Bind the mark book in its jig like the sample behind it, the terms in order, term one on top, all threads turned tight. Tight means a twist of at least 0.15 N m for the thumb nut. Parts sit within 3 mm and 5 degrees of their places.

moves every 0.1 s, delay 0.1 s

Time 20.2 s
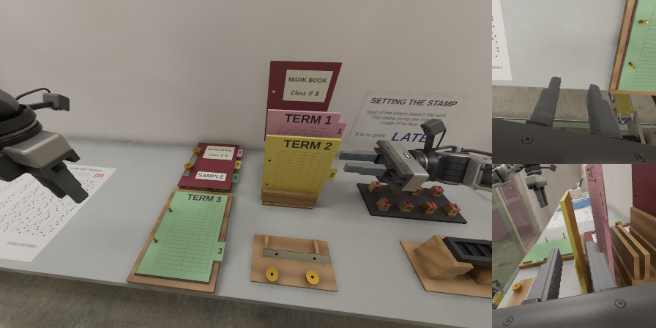C542 R548567331400500509509500600030e620533264 L417569308500600500596500473032e369524255 E504542

R478503502500501500500
R480503502
R485502502
R491501501
hold
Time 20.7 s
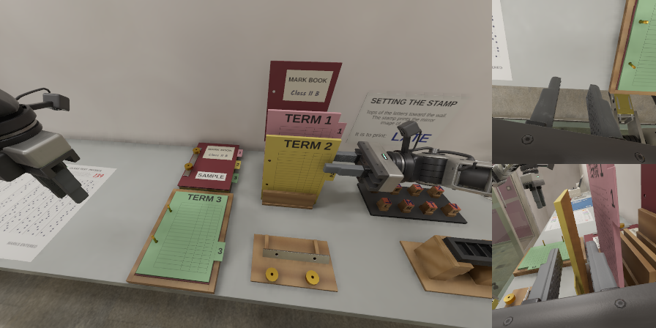C542 R538568332401500510510500599030e618535267 L417569308500600500596500473032e369524255 E504542

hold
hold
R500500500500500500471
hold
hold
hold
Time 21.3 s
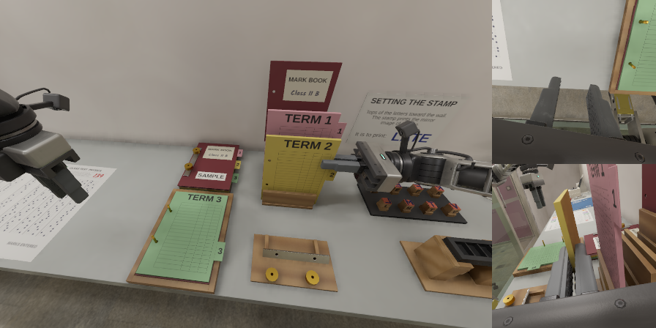C542 R538568332401500510510500599005e618535268 L417569308500600500596500473032e369524255 E504542

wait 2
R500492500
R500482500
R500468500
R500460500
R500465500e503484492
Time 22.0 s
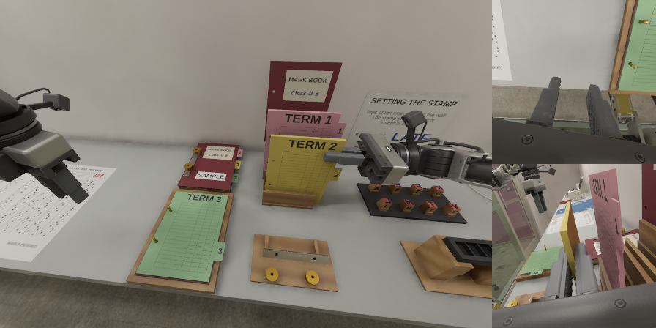C542 R538560332401500510510500599006e619532265 L417569308500600500596500473032e369524255 E504542

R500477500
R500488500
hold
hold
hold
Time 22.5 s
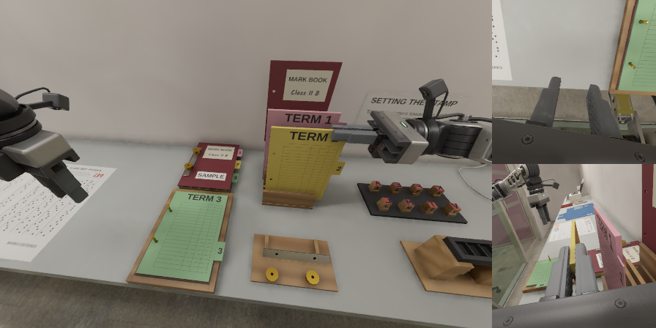C542 R538549332401500510510500599006e620527263 L417569308500600500596500473032e369524255 E504542

R500504500
R500508500
R500510500
R500509500
R500505500
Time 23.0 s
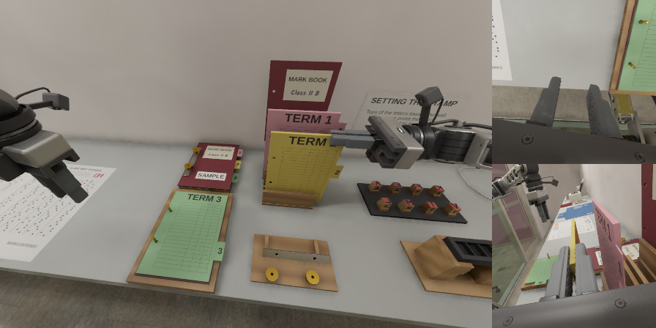C542 R538553332401500510510500599006e620528264 L417569308500600500596500473032e369524255 E504542

hold
hold
R500500500500499500522
hold
hold
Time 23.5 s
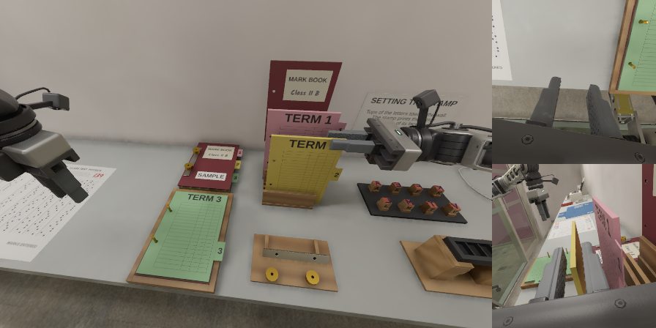C542 R538553332400500509509500600028e620529264 L417569308500600500596500473032e369524255 E504542

hold
hold
hold
hold
hold
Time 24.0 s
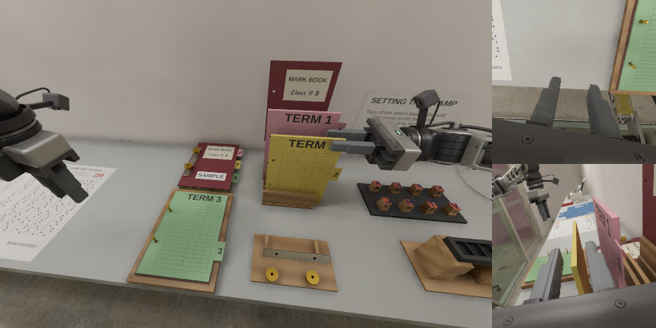C542 R538553332400500509509500600028e620529265 L417569308500600500596500473032e369524255 E504542

R501505500
R502511500
R503516500
R503519500500501500500
R503520500
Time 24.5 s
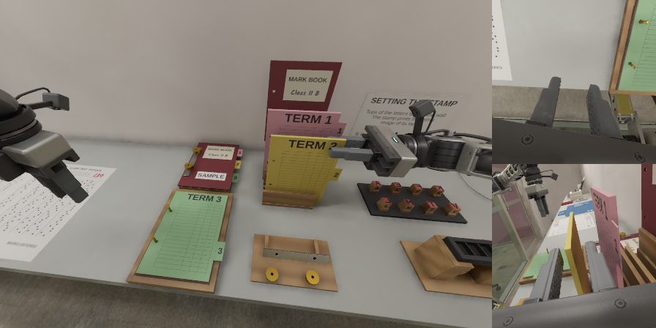C542 R539559332400500509509500600028e619530265 L417569308500600500596500473032e369524255 E504542

R503520500
R503517500
R502513499
R501507500
hold
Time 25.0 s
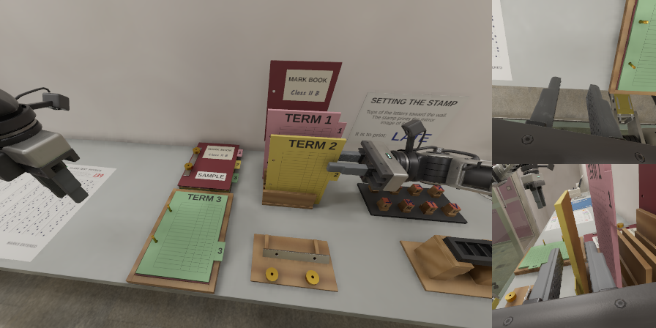C542 R540568332401500510510500599028e619534267 L417569308500600500596500473032e369524255 E504542

R500500500
hold
R500500500500500500472
hold
hold
hold
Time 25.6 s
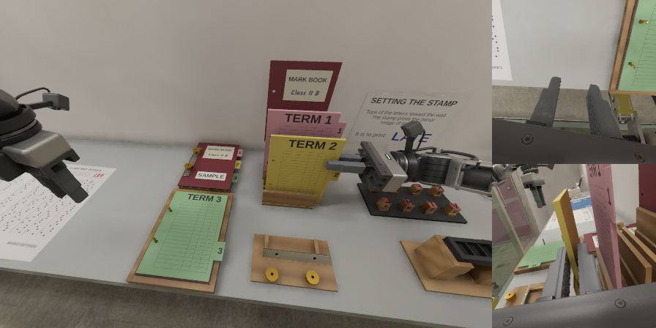C542 R540568332401500510510500599005e619534267 L417569308500600500596500473032e369524255 E504542

hold
hold
R500492500
R500482500
R500468500
R500459500500500501500e504483490
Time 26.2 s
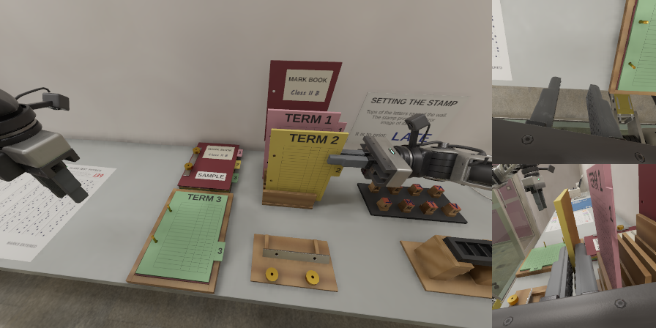C542 R540563332401501510510500599006e619533266 L417569308500600500596500473032e369524255 E504542

R500464500
R500476500
R500489500
R500496500
hold
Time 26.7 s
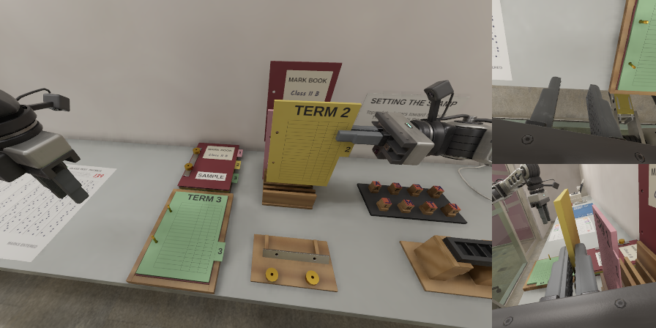C542 R540550332401500510510500599006e621528262 L417569307500600500596500473032e369524255 E504542

hold
R496500495494500501500
R491499488487500502500
R484499478477500503500
R477499472467500504500
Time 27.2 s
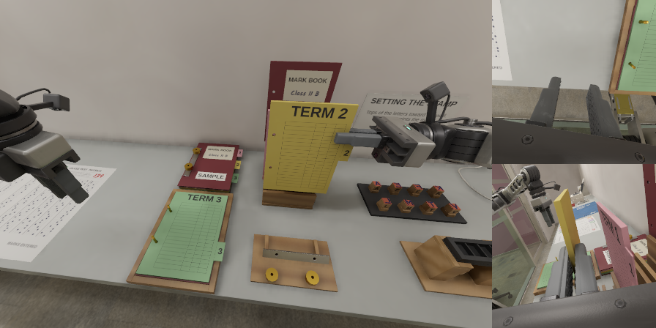C542 R537549328401500510510514598006e621528261 L417569308500600500596500473032e369524254 E504542

R470502470462500504500
R464507473460500504500
R456514479459500503500e493495517
R449521486460500502500e486495533
R444528496464501501500 Le500503501
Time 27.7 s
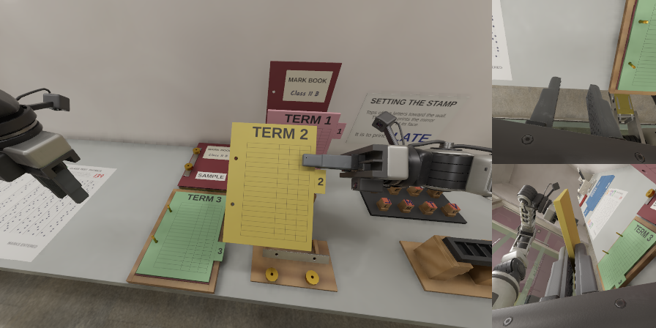C542 R517554314401502510508577563006e621526261 L417569308500600500596500473032e369524255 E504542

R442533504468501501500
R442535510471501500500
R444535512474501499500
R450537511479501499500
R459538511484501500500
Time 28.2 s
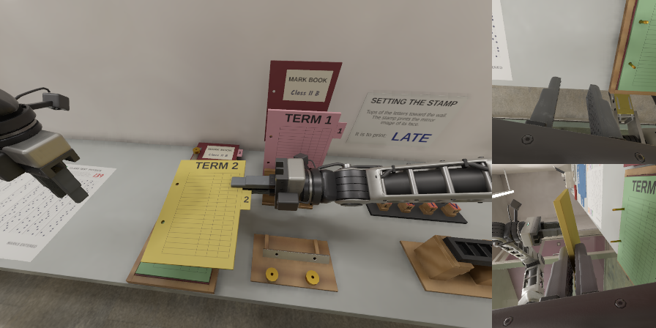C542 R484574318401509509510599508006e600538290 L417569307500600500596500473032e369524255 E504542

R474537510491501500500
R488534507497501500500
R496525504
R499514502
R500505501500500501500
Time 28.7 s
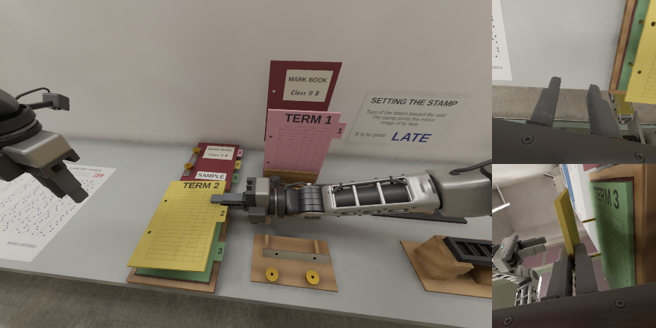C542 R477589320401510509510599499006e591548295 L417569308500600500596500473032e369524255 E504542

hold
R500500500
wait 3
R499499500
R499499500499501500500
R499500500
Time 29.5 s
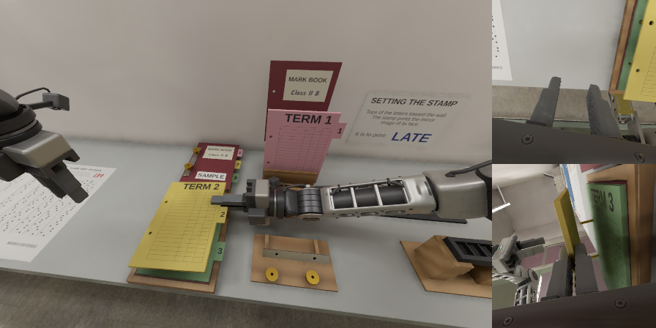C542 R476590321401510509510599499006e590549295 L417569308500600500596500473032e369524255 E504542

R500502501
R500503501
R500504500
R500505499
R500506499
